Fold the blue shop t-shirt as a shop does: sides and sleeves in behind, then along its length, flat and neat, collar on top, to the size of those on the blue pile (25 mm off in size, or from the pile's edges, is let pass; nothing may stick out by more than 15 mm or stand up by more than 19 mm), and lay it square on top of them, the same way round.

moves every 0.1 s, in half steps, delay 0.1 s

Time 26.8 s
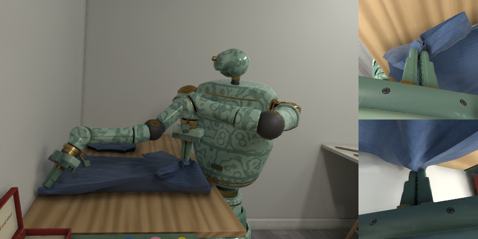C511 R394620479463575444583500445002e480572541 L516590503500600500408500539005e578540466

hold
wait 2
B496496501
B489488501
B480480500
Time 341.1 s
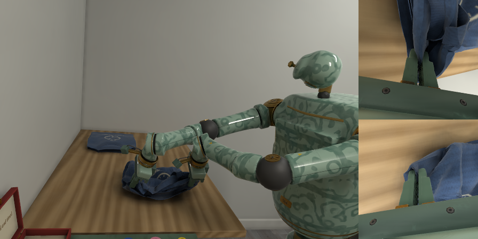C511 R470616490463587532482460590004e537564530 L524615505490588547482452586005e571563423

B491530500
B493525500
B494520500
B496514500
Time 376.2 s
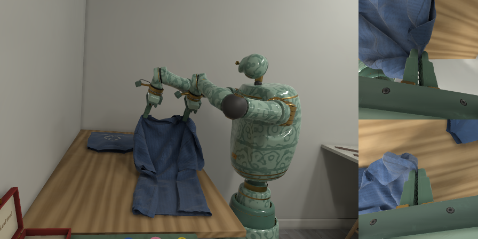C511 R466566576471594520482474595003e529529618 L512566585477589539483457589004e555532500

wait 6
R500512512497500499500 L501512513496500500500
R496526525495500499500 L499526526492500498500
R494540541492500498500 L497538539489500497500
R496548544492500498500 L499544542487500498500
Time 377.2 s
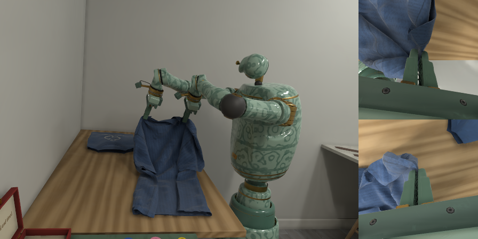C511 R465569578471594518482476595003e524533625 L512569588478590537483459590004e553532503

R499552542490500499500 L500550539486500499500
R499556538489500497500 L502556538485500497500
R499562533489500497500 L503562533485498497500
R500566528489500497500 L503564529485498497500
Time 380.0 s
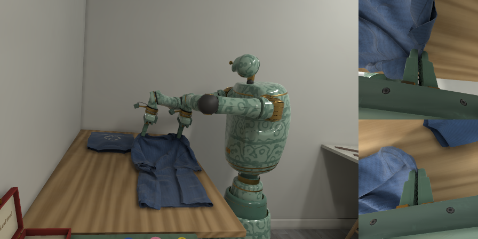C511 R460600615475597500481495598003e512559676 L508600625482598512481485597004e537539549

hold
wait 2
R502510508496500500500 L502510508495500499500
R502522515490500499500 L502522515489500497500
R501532522486500496500 L504530523485500497500
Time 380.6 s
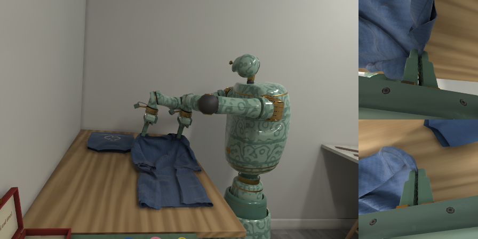C511 R460601616475597499481496598003e512560678 L508601625483598510481486597004e536539550

R502536524485500497500 L505536525482500497500
R504540523482500497500 L504540523480500498500
R504544523482500497500 L504544523480500498500
R503548521482500497500 L506546522479500496500
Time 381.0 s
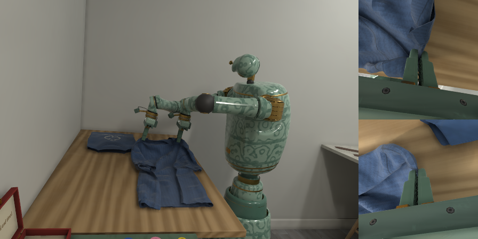C511 R460608621477597488481508598003e513567687 L508609630485599498480499598004e534541563

R503548517480500498500 L505548520479500496500
R504546514480500498500 L505546516479500496500
R505544513483500498500 L505542513482500497500
R505538509486500496500 L506536510485500497500
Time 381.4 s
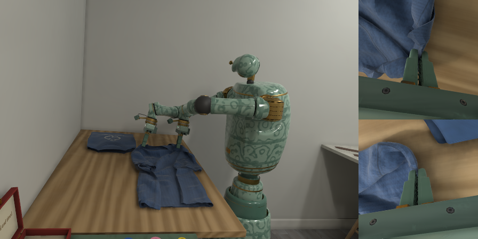C511 R461619625480595475481522596003e517575695 L509619634489598482480516597004e535545578

R503530505489500497500 L504530507487502498500
R500516504 L502516503493502500500
R502506503498500501500
hold
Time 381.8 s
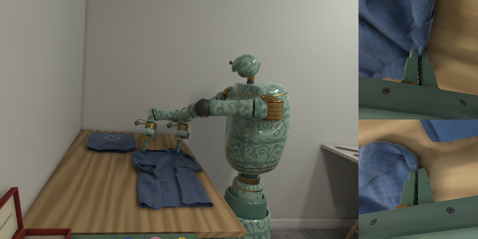C511 R461625626482593468481529594003e520579698 L509625636490596473481524595004e536549586

R502498499
R500498500
R497500502497500499500 L503500501
R496502505 L503502501497498499500
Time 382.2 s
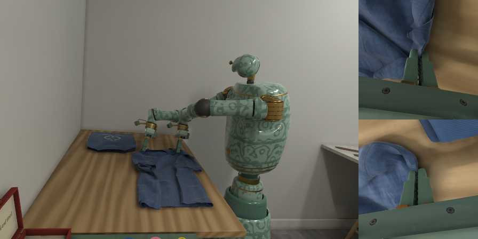C511 R461626626481593467481530594003e520580698 L510626636490596473481525595004e536549586

R495502507496500500500 L503504501
R493502508496500500500 L501504502497500499500
R493502508495500499500 L500504500
R493502508495500499500 L502502499497500499500
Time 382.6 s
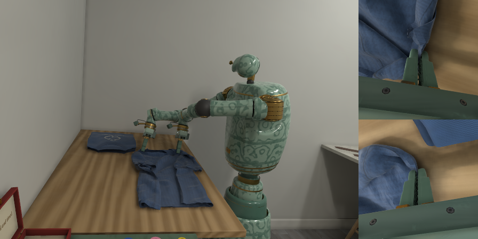C511 R460626628482592464481533593003e521580699 L510627636491595471481526595004e537550587

R495502507 L502502499
R493502508496500500500 L503504501497500499500
R492504507496500500500 L503504501
R492504507496500500500 L503504501497500499500
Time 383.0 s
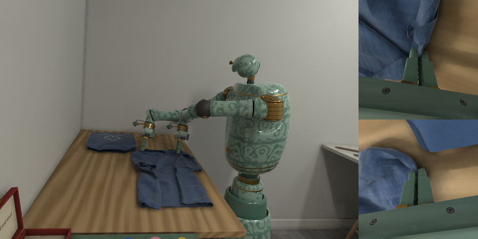C511 R458627629483590461482536591003e521580701 L510627636491595470481528594004e537550588

R493502508496500500500 L502504499
R493502508
hold
R498502501500502500500 L503502501
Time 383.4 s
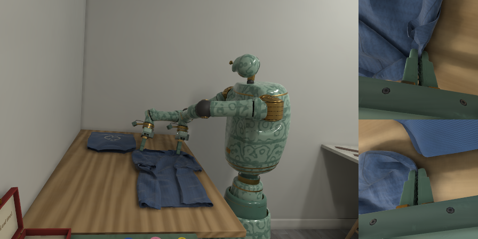C511 R457627631483589458482539590003e521581701 L510628636491595469481529594004e537551589

R500500500500500500500 L500500500
hold
hold
L503500501
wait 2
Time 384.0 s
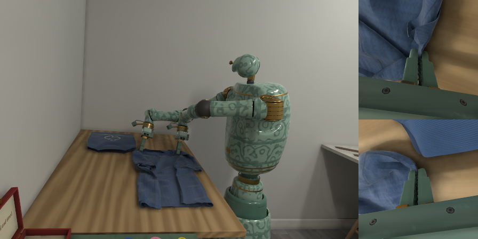C511 R457627631484589458482539590003e521581701 L510628636491595469481529594004e537551589

R499502498 L502500499500500500510
hold
hold
hold
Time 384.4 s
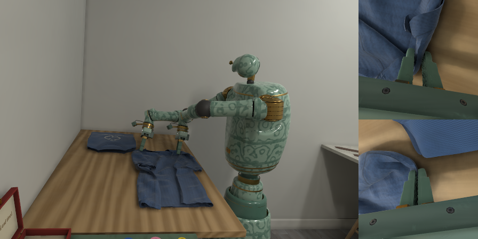C511 R457627631484589458482539590003e521581701 L510628636491595469481529594014e537551589

L501498502500500500510
L501494502
L500486504
L503470512
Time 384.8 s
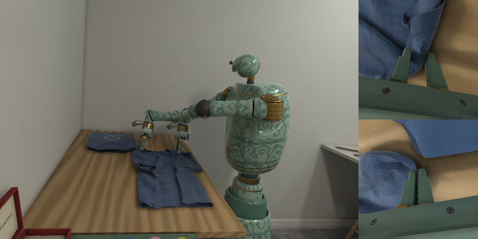C511 R457627631484589458482539590003e521581701 L510627636491595469481529594024e537550589

L505452520500500500506
L507436519
L505430513500500500508
L502442496
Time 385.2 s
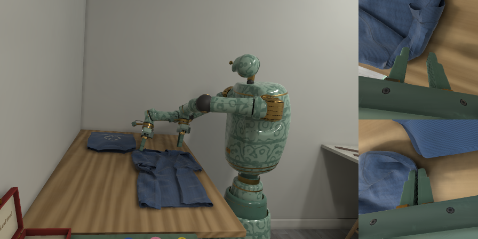C511 R457627631484589458482539590003e521581701 L511616640491595469481529594038e537544591

L499458482503500501500
L495462471504498500500
L493462467504500500500
L492464463503500501500
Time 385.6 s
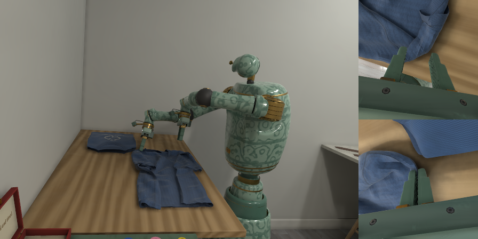C511 R457627631484589458482539590003e521581701 L510606636491595471481526594038e536536586

L494464457503500501500
L493468448504500500500
L492474442504500500500
L491482436505500501500
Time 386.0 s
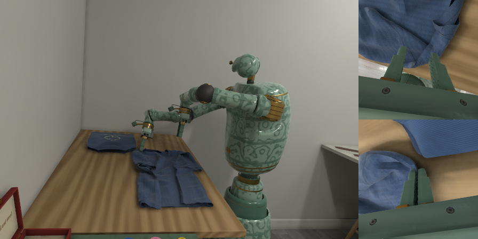C511 R457627631484589458482539590003e521581701 L509599626490596475481523595038e535530574

L490488432505500501500
L489494425504500500500e507508417
L488500419504498500500
L486508413505498501500
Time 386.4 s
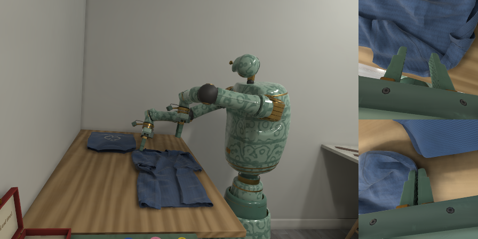C511 R457627631484589458482539590003e521581701 L507597610489597479481519596038e535529557

L487510410507500500500
L488512408507500500500
L486514409505500501500
L483516408505500501500
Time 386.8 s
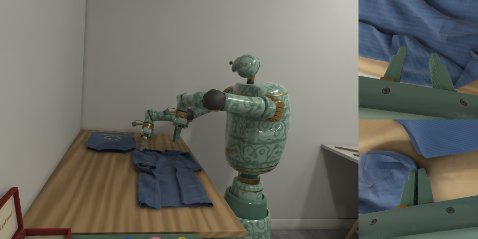C511 R457627631484589458482539590003e521581701 L504599591488598484480513597038e541533538

L483516408505500501500
L484514410505500501500
L484514412505500501500
L482514413505500501500
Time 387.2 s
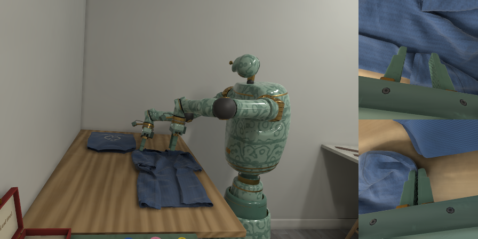C511 R457627631484589458482539590003e521581701 L500603571487599489481509598038e550538522

L483514415507500500500
L483512415507500500500
L482510418506498503500
L483510422505498501500
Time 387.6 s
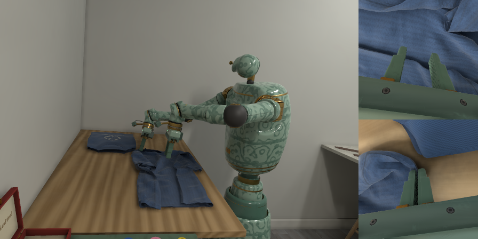C511 R457627631484589458482539590003e521581701 L497606552487599494481503598038e559543512

L482510425505500501500
L482510429505500501500
L483508431504500502500
L484508433504500502500
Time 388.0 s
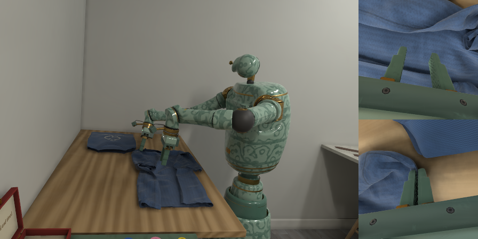C511 R457627631484589458482539590003e521581701 L493608536486599498480499598038e565546507

L483508436505500501500
L485508442505500501500
L487506445504500502500
L489504449504500502500
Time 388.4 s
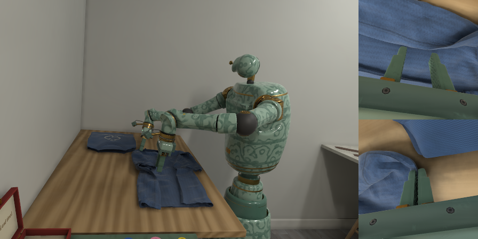C511 R457627631484589458482539590003e521581701 L490610522485599502480495598038e568548505

L489506453
L488506459503500501500
L489504465503500501500
L494500478
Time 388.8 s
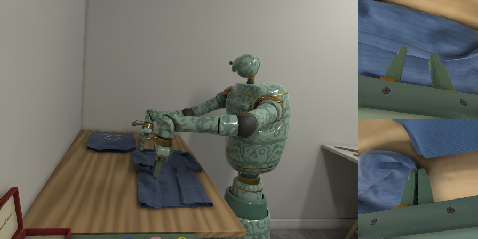C511 R457627631484589458482539590003e521581701 L487611513484599505481492598038e568549506

hold
hold
hold
hold
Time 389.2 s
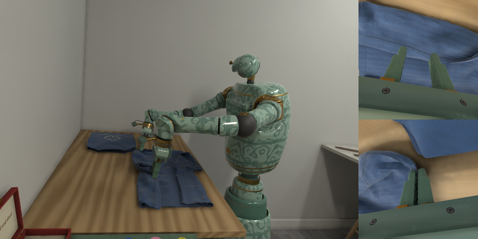C511 R457627631484589458482539590003e521581701 L487611511484599505481492598038e567550506

R502502503 B500501500
R501500506 B501503500
R502500511 B501505500
R501502513 B502507500
R501502518 L502500499 B502508500
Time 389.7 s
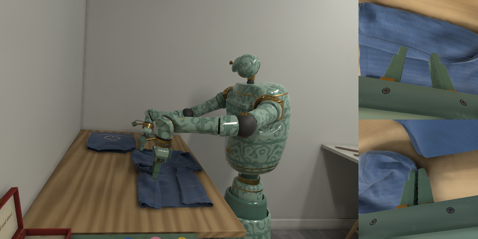C511 R457627631484589458482539590003e522581701 L487611510484599505481492598038e567550505

R501502522 B502510500
R501500525 B503511500
R502500527 B503513500
R501502530 B503514500
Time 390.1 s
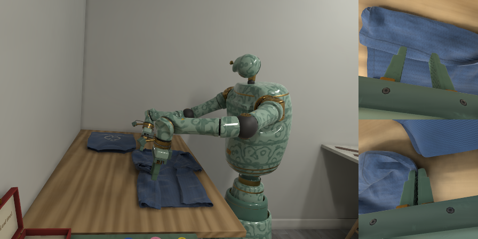C511 R457627631483589458482539590003e522581700 L487611505484599505481492598038e567550500

R502500531 B504515500
R502500531 B504515500
R502502531 B504515500
R501500534 B504516500
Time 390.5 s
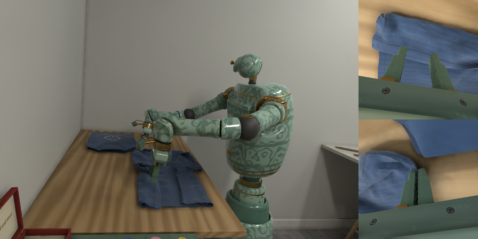C511 R457627631483589458482539590003e524581699 L487611499484599505480492598038e567550494

R501500534 B504516500
R502500531 B503515500
R501500530 B503514500
R501502530 B503513500
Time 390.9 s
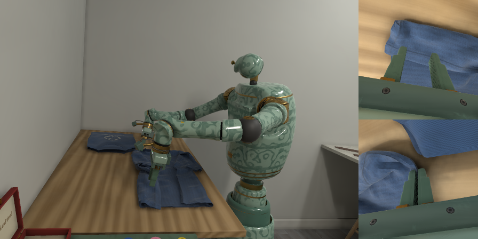C511 R457627631484589458482539590003e525580697 L486611492484599505480492598038e567550487

R501502525 B503512500
R501500522 B503511500
R502500520 B502510500
R502500515 B502508500
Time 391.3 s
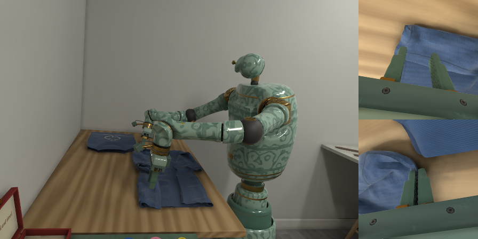C511 R457627631484589458482539590003e527580695 L486611486484599505480492598038e567550482

R503500512 B502506500
R501500509 B501504500
hold
R501500502
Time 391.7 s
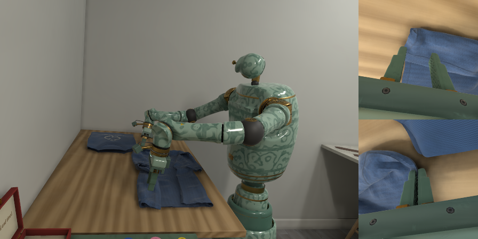C511 R457627631484589458482539590003e527580694 L486611483484599505481492598038e567550479

hold
hold
hold
L518502503499500498497
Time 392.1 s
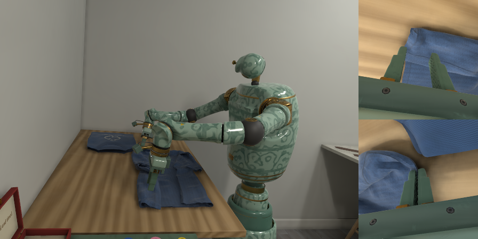C511 R457627631484589458482539590003e527580694 L486611483484599505480492598038e567550479

R500498500 L537506508498500497497
L551512512498500497500
L556516513497500495500
L562524515495500496500
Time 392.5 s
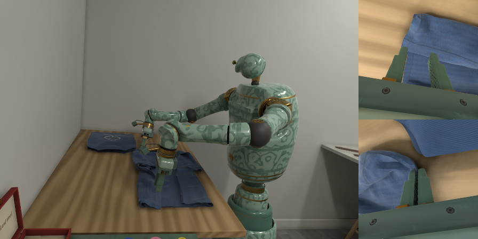C511 R457627631484589458482539590003e527580694 L494613485486599503480494598035e572550475

L563532517495500496500
L555540514496500493500
L539546512
L520546507497500495500
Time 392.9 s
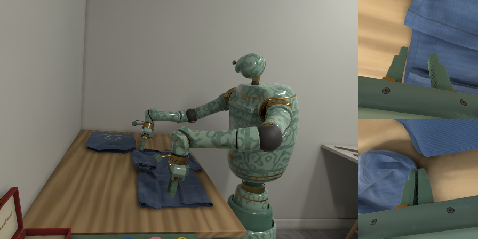C511 R457627631483589458482539590003e527580694 L506621489490599500480498598035e580551471

L505540501
L500524500
hold
L501500502499500498500
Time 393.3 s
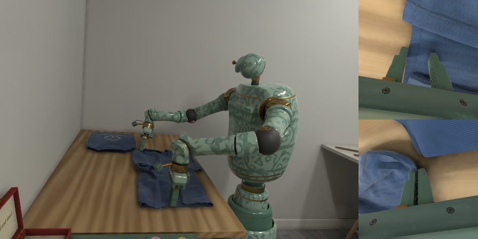C511 R457627631484589458482539590003e527580694 L508628489492600499480500598035e580554472

hold
hold
hold
L500500500
L500502500
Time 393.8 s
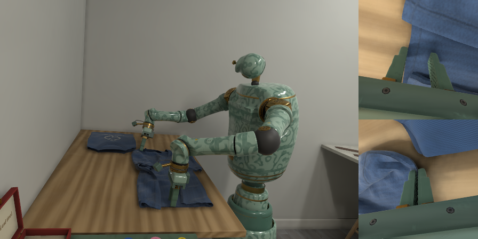C511 R457627631484589458482539590003e527580694 L508628489492600498480500598035e579554472

L500504500
L502506499
hold
L501504502
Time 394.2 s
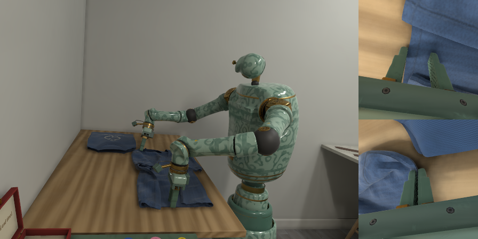C511 R457627631484589458482539590003e527580694 L508629489492600498480500598035e579555473

L501504502
L500504500
L500504500
L500506500
hold
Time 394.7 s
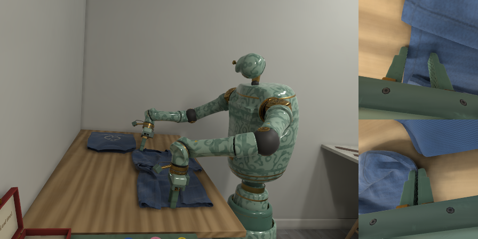C511 R457627631483589458482539590003e527580694 L508630489492600498480500598035e579555473

L500504500
hold
L502504499500500500496
hold
L502504496500500500494
L501504495
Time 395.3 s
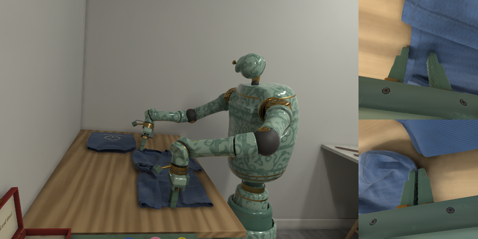C511 R457627631484589458482539590003e527580694 L508630489492600499480500598026e579555473

L502504492500500500495
L502504492
L502504492498500501494
hold
